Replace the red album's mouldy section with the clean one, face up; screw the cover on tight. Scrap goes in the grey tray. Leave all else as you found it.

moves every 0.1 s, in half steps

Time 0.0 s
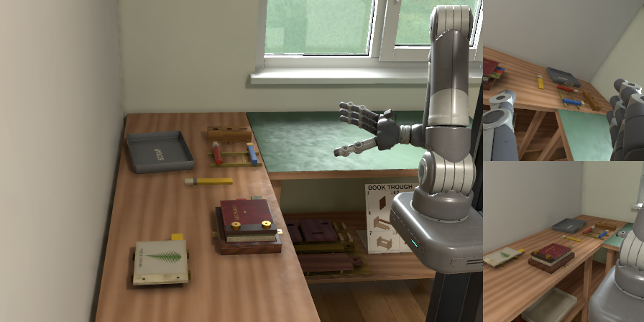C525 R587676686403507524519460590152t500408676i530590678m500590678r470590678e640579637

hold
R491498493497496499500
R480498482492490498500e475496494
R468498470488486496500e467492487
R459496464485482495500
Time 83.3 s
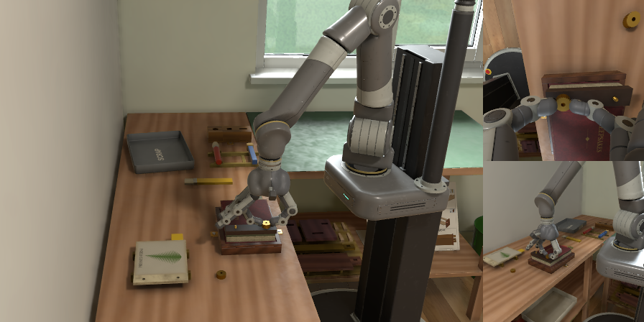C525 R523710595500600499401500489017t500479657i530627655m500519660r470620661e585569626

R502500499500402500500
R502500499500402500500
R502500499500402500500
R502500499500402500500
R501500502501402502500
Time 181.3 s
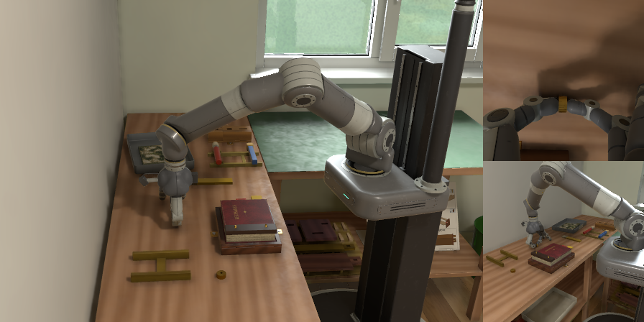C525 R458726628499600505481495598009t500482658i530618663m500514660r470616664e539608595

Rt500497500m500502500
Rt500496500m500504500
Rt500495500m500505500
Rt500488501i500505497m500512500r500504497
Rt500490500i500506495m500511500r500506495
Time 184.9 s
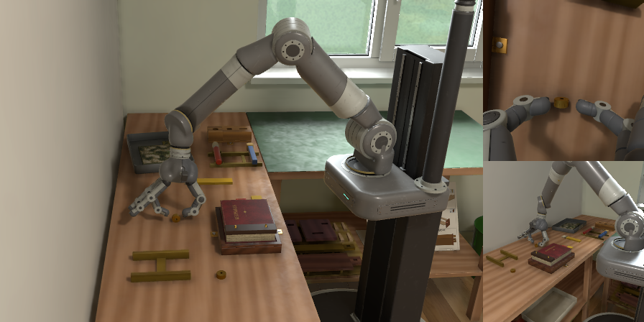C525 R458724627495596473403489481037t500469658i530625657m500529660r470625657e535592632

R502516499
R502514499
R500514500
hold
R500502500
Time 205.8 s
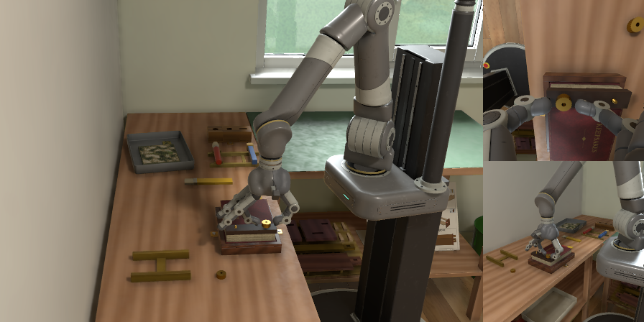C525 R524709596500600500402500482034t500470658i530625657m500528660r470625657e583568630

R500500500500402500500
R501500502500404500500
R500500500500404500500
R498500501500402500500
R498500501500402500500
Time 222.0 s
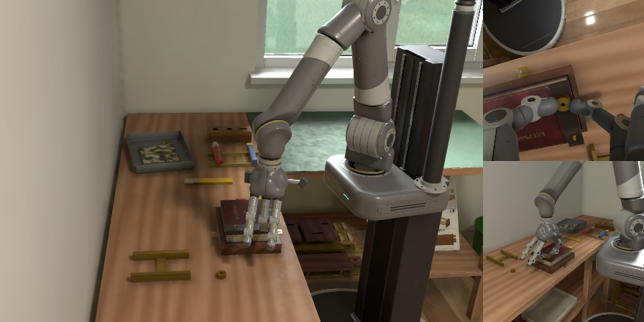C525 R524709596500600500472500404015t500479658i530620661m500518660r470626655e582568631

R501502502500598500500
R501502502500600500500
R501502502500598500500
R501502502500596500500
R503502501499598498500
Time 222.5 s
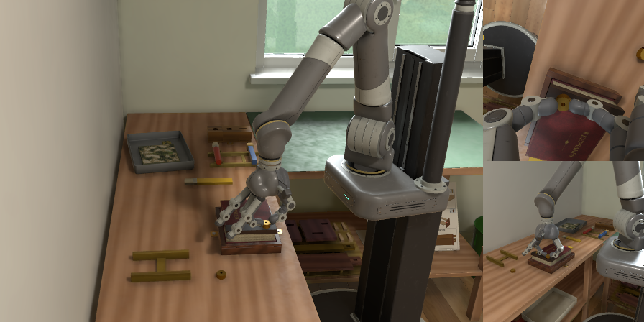C525 R523709596500600500405500467015t500479658i530620661m500518660r470626655e583568630

R503502501499600498500
R503502501500598500500
R503502501502596499500
R503502501500598500500e510502485
R502502499500600500500
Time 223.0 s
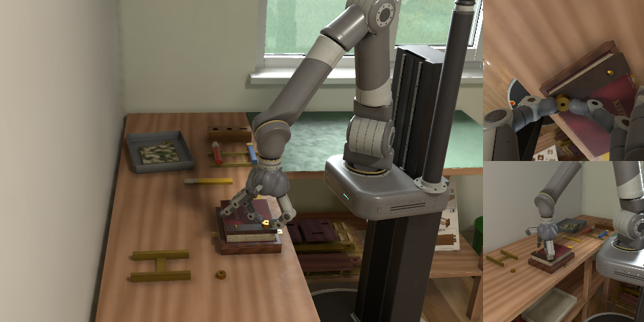C525 R524709596500600500419500559015t500479658i530620661m500518660r470626655e584569628

R502502499500600500500
R502502499500600500500
R502502499500600500500
R502502499500600500500
R502502499500600500500
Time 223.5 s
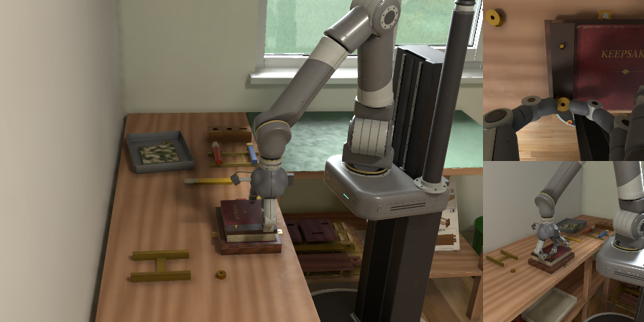C525 R524709596500600500503500600015t500479658i530620661m500518660r470626655e586569625

R501502497500602500500
R501502497499602498500
R499502498499584498500
R499502498500544500500
hold
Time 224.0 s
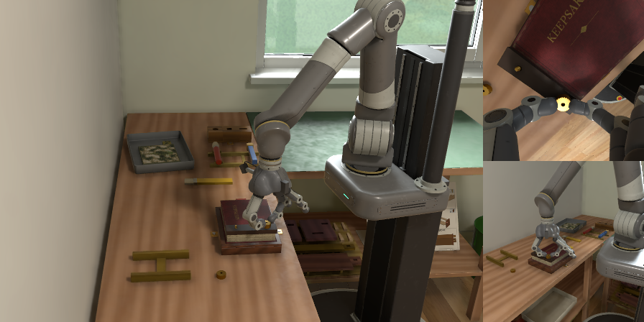C525 R524709596500600500574500568015t500479658i530620661m500518660r470626655e588570622

hold
R499502498500496500500t500515492m500475485
R500502500500492500500t500506497i500502498m500488495
R500502500500490500500t500499500i500501500m500500501
R500502500500490500500t500498500m500502500
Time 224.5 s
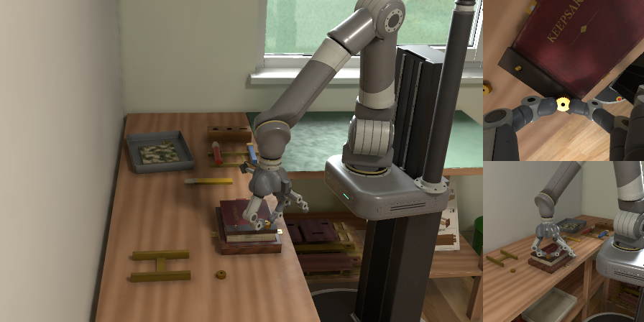C525 R524709596500600500571500570016t500478658i530619662m500518660r470626655e588570622

R500502500500484500500t500497500m500503500
R500502500500470500500t500496500i500499501m500504500
R500502500500440500500t500492500i500501499m500508500r500500501
R500500500500414500500i500503498r500499501
R500498500500404500500t500496500i500504496
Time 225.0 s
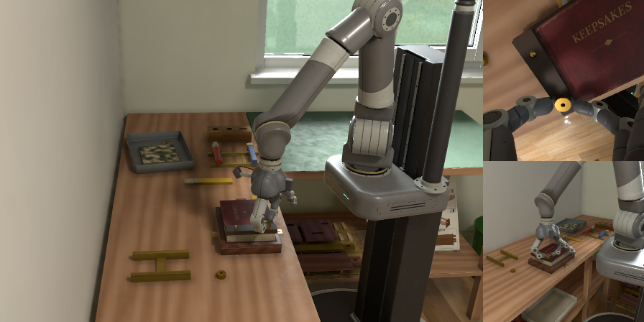C525 R524710596500600500534500594031t500472658i530621661m500526660r470626656e587569624

R500500500500402500500m500501500
R500500500500402500500i500502498
R500500500500404500500
R498500501500404500500
R498500501500402500500
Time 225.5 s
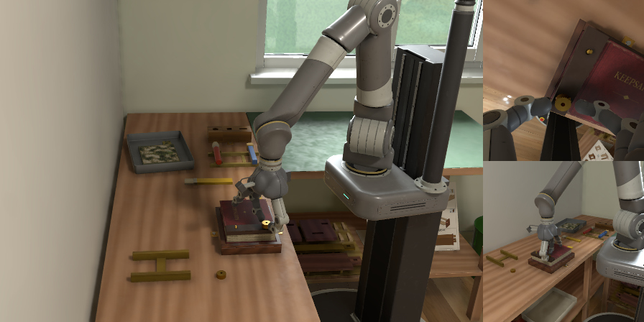C525 R524710596500600500443500582034t500470658i530624657m500527660r470625656e584569627

R500500500500402500500
R500498500500402500500
R500498500500402500500
R500500500500404500500
R500502500500404500500
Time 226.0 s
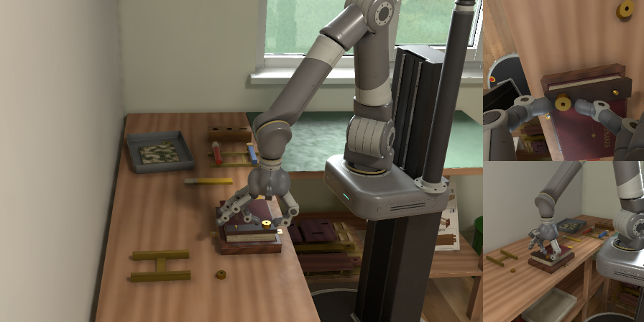C525 R524709596500600500400500501034t500470658i530624657m500527660r470625656e583568630

R500500500500402500500
R500500500502402499500
R500500500502402499500e499500498
R500500500500404500500
R500500500500404500500
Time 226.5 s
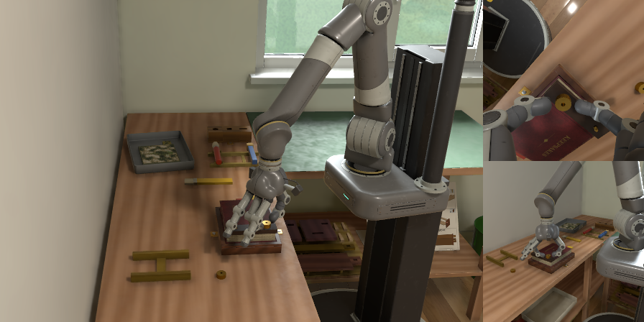C525 R524710596500600500441500419034t500470658i530624657m500527660r470625656e582568631

R499500503500402500500
R500500500500402500500
R500500500500402500500
R500500500500402500500
R500500500500404500500
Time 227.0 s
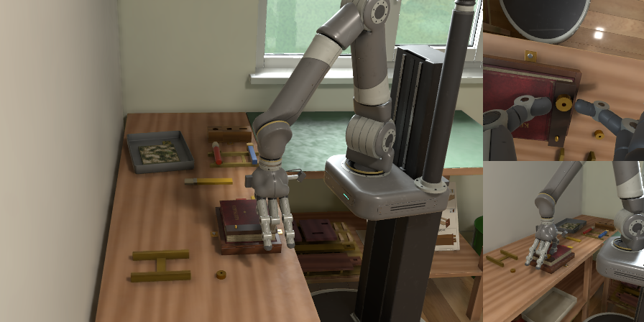C525 R524710596500600500532500405034t500470658i530624657m500527660r470625656e581568633

R500500500502404499500
R500500500502402499500
R500500500500402500500
R500498500498402501500
R500498500500410500500
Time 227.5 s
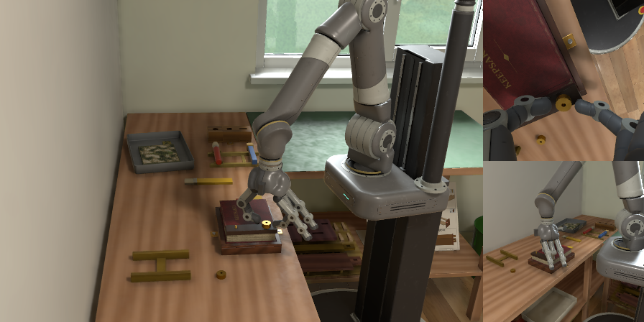C525 R524709596500600500596500471034t500470658i530624657m500527660r470625656e580568634

R500500500500446500500
R500502500500482500500
R500500500
hold
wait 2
Rt500505500m500495500
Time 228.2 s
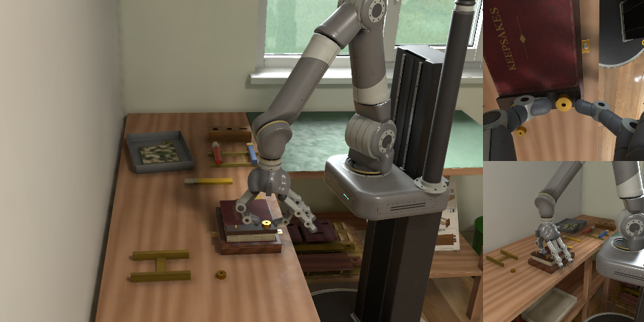C525 R524709596500600500600500495034t500470658i530624657m500527660r470625656e579568635

hold
Rt500505500m500495500
Rt500503500m500495500
Rt500503500m500495500
Rt500503500m500498500
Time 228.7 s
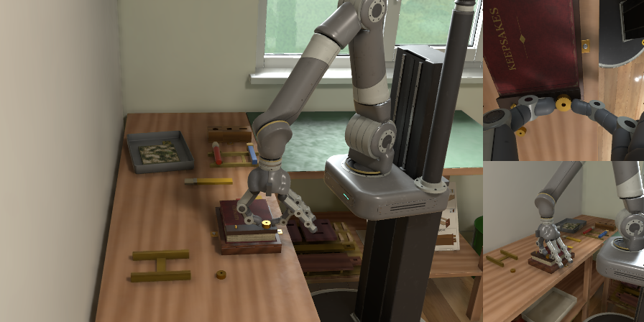C525 R524709596500600500600500495022t500476658i530624657m500521660r470625656e579568635

Rt500503500m500501500
Rt500504500
Rt500499500m500499500
Rt500505497i500497503m500487494r500497503
Rt500512493i500493506m500476487r500495505
Rt500518489i500493506m500470480r500493506
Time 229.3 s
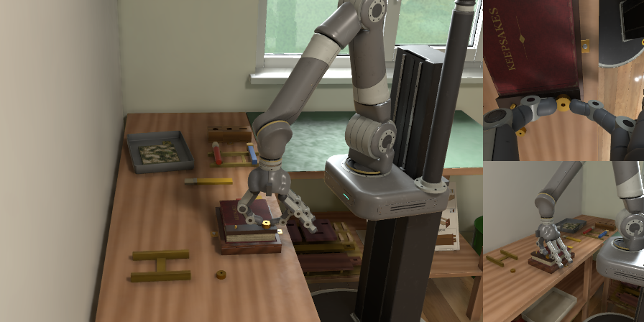C525 R524710596500600500600500495016t500479657i530622659m500518660r470623658e579568635

Rt500517490i500492506m500472482r500492506
Rt500518490i500492506m500471482r500492506
Ri500492506r500492506
Ri500492505r500492505
Ri500492505m500471481r500492505
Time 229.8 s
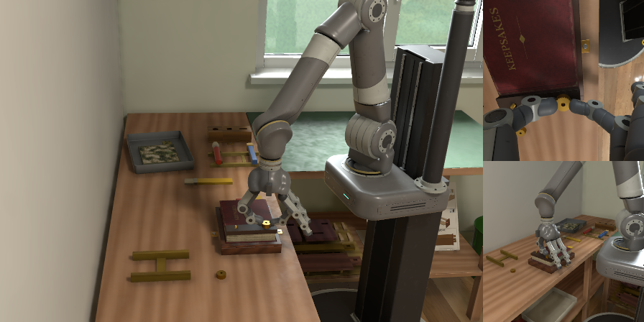C525 R524709596500600500600500495016t500479658i530610668m500518660r470611668e579568635

Ri500515488r500515488
Ri500516488r500516488
Ri500516487r500515489
Ri500508493r500507494
hold
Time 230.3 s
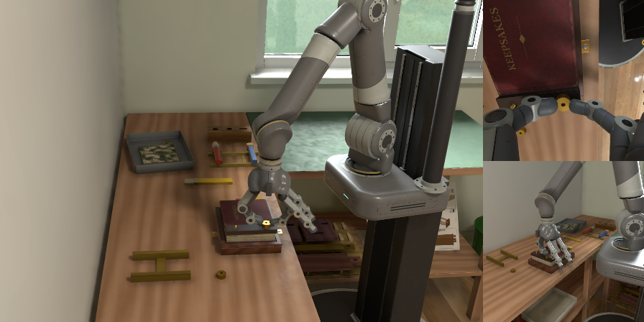C525 R524709596500600500600500495016t500479658i530624657m500518660r470625657e579568635

hold
hold
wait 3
R498500501500542500500
R498500501500582500500
R500502500500596500500
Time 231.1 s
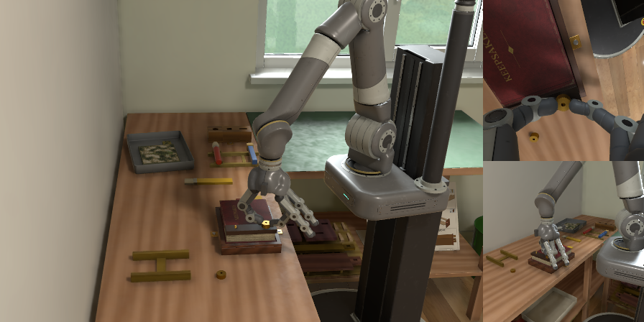C525 R524709596500600500594500465016t500479658i530627655m500518660r470627655e580568634

R500500500500596500500
R500500500500596500500e507500489
R501502502500596500500
R501502502500596500500
R499500503500596500500
